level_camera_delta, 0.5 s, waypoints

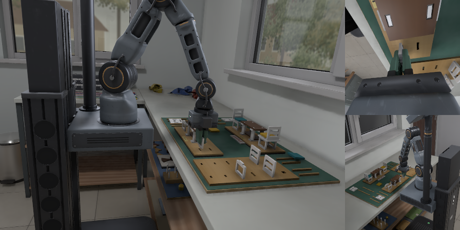R 124 307 837, 0 100 0, 98 0 22, 5. Base. Camera 372, 2 26 97, 100 -6 0

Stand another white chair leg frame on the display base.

R501509501500500500495 B500500500
